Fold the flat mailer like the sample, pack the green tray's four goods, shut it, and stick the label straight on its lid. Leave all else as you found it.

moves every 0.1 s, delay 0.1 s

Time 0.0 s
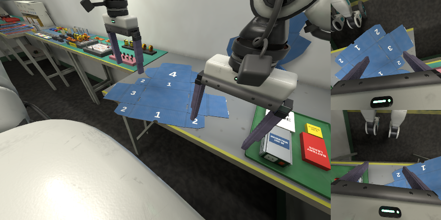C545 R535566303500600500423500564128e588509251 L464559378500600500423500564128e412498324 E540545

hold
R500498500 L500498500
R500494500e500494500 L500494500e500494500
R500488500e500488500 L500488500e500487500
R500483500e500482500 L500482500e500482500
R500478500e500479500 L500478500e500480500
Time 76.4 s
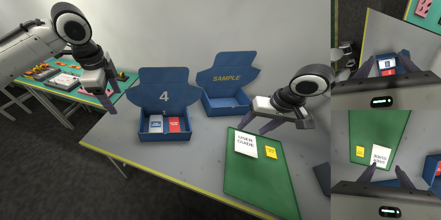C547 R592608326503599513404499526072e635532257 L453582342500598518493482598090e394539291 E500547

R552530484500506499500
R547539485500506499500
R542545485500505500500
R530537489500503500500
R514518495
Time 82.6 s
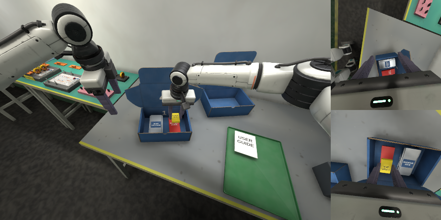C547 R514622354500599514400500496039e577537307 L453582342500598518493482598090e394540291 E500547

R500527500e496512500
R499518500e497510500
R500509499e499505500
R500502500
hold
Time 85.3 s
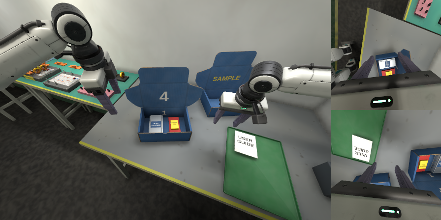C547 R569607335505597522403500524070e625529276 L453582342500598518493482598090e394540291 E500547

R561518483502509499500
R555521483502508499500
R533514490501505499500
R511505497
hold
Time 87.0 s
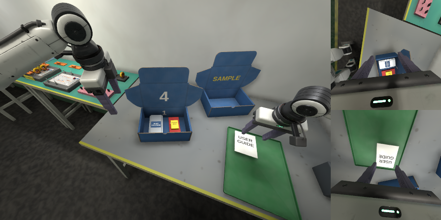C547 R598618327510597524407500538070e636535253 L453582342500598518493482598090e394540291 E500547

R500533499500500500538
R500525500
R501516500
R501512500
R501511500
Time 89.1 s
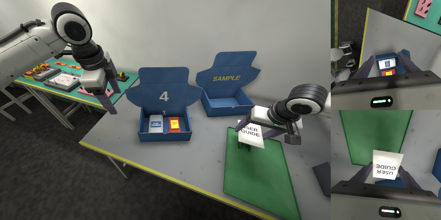C547 R591613329509596525406500535095e635533256 L453582342500598518493482598090e394540291 E500547

R437492515500492500500
R435499516500492500500e468491552
R435500516500492500500e463491550
R435500516500492500500e459495546
R434500515500492501500e455499542
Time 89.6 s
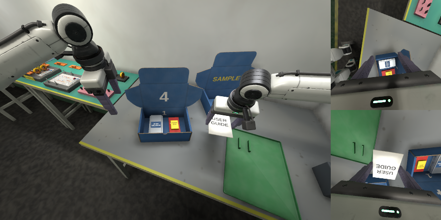C547 R557610337506597525402501521095e620529282 L453583342500598518493482598090e394540291 E500547

R434500515500491501500e453500537
R435500516501491501500e449500533
R435500516501492500500e448502528
R435500516501492500500e444503524
R435501516500492501500e443506519
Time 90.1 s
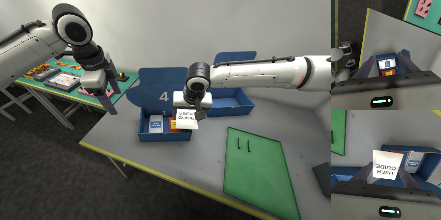C547 R521610345502597526400501506095e592528302 L453582342500598518493482598090e394540291 E500547

R436505517500493501500e442510514
R438513517501494501500e442514509
R454515514501496501500e455512504
R479508507e479507501
hold
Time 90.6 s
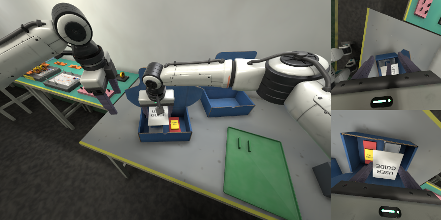C547 R492614353499597525400500496095e562533308 L453582342500598518493482598090e394540291 E500547

hold
R501500501
hold
hold
hold
R500501500
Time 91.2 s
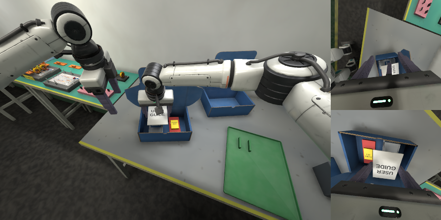C547 R492614353499597526400500496095e561534308 L453582342500598518493482598090e394540291 E500547

hold
hold
hold
R499503498500501500500
R498507496
R499519497
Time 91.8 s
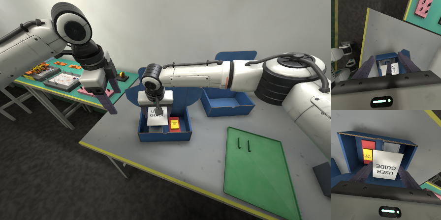C547 R491615352499597526400500497095e561534308 L453582342500598518493482598090e394540291 E500547

R500529499
R500529500
R500524500
R500518500
R500513500
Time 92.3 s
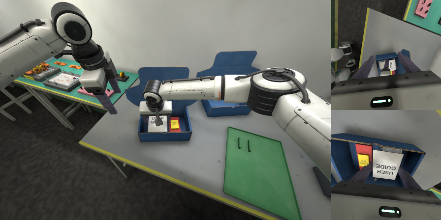C547 R491629352499597526400500497095e559542308 L453582342500598518493482598090e394540291 E500547

R500507500
Re499498500
hold
R500500500
R500500500500500500518 L501499503499500500500
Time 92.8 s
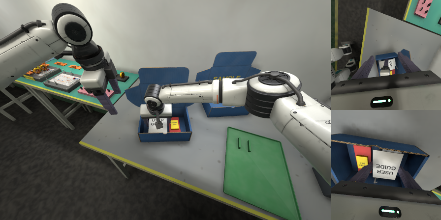C547 R491632352499597526400500497095e558543308 L453582342500598518493482598090e394540291 E500547

L504493518496501500500e514486511
R500496500e501499500 L509487534492501500500e530478520
R500479501e503486501 L511483541491502500500
R501459501 L511484540492502500500
R505453500500497499500 L508490538494501500500
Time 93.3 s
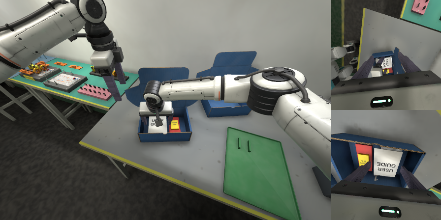C547 R491625352499597526400500497113e559541308 L456577356500600505496495600090e405533298 E500547

R510457498499494498500 L506497536496501500500
R516462498499490497500 L504501530498501500500
R526465498499483496500 L502502516
R534469497498477495500 L500500505501500501500
R537475497498475494500e536483492
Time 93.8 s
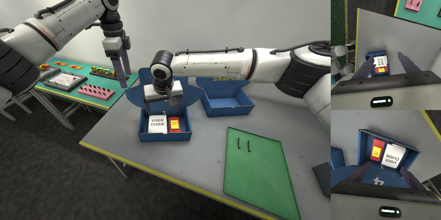C547 R501604351498597525403504476113e569529308 L459576370500600499497501600090e427527306 E500547

R538479497498475494500e535485490
R539480497498474494500e534489489
R539480497498474494500e532491488
R538480496498475494500e530491487
R538480497499475494500
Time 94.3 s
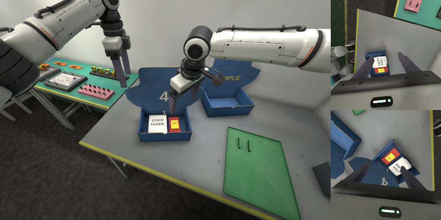C547 R521592349497598521427512433113e588521302 L459575370500600499497501600090e427527306 E500547

R538480499499474494500 L500501500
R536481503498474496500
R532482511497474499500
R527485521496475503500
R520489533495476508500
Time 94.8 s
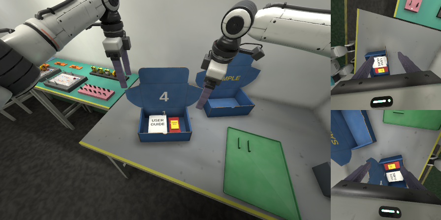C547 R540581352493599516467512406113e603520295 L459576370500600499497501600090e427527306 E500547

R513492538495479511500
R507495534496484510500
R504496529497488508500
R503496527497489507500
R503498519498492506500
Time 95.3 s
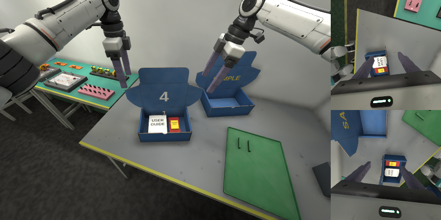C547 R546577370473596501498500400113e595525300 L459576370500600499497501600090e427527306 E500547

R501499509
hold
R501500500501500499500
R501500501500500499460 L500500500500500500460
R498506501500500500460 L500507500500500500460
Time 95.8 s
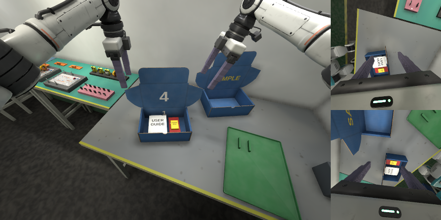C547 R547577373469595498503499400113e588525303 L459576370500600499497501600090e427527306 E500547

R495516500500500500460 L500517500500500500460
R494523500500500500460e501506501 L500523501499500500500
R493524501499500500460e498506500 L500525501499500500460
R493522501499500500460e496511502 L500525500499500500468
R492523500500500500460e498513503 L500525500
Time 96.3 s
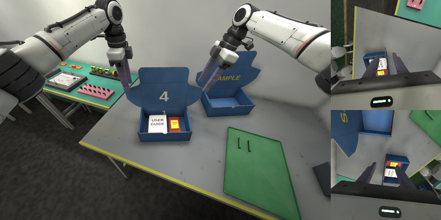C547 R544586373469595497503498400073e587528303 L459585371500600498497502600050e426532306 E500547

R494518500500500500460e499509501 L500519501
R498508500500500500479
L500501500
hold
hold
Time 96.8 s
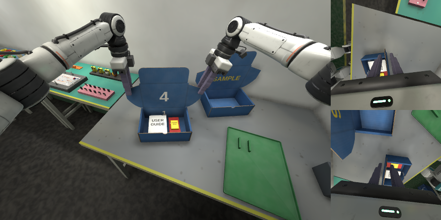C547 R542592373469595497503498400030e587532304 L459592371500600498497502600030e425536306 E500547

hold
hold
hold
R500499500
hold
R500499500
hold
hold
R500500500500500500470 L500500500500500500470
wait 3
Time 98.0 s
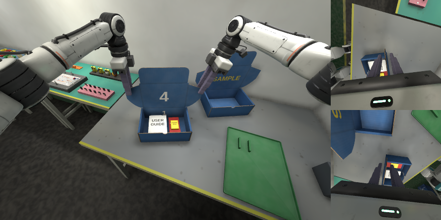C547 R542592373469595497503498400030e587532304 L459592371500600498497502600030e425536306 E500547

hold
hold
hold
R499500497500505500500 L500500498500495500500
R499500493501513500500 L501499494501487500500
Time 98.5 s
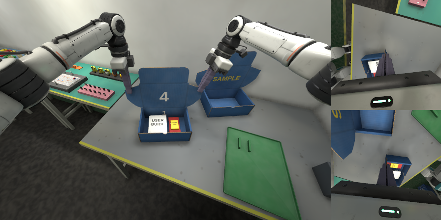C547 R542592373469595497503498400002e587532304 L459592371500600498497502600002e425536306 E500547

R498501490501518500500 L502499491501482500500
R497501489501519500500 L502499491501481500500
R496501490500519500500 L503499492500481500500e491499497
R496501490499518500500e514495492 L504499492500481500500
R495501491499518500500e511494493 L504499493500481500500
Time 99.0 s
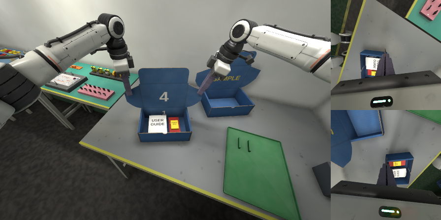C547 R541592369471595508472500404002e600531298 L459592366500600499468500595002e419537305 E500547

R494501491499519500500e509495494 L505499493500481500500
R494501491499519500500e507496495 L506499493500480500500
R493501492499518500500e504493496 L506499494500480500500
R493501492500518500500 L506499494500481499500
R492501492501518500500 L507500493501481499500
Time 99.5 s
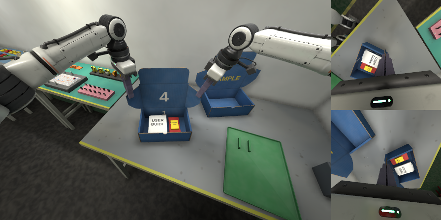C547 R539592364475595518440500420002e605528295 L461592362500600500436500577002e417538304 E500547

R492502492502518501500 L507500493502481499500
R492502491502518501500 L508500493503481499500
R492503491503518501500 L508501492504481499500
R492503491504517501500 L508501492505482499500
R491504492504517502500 L508502492505482498500
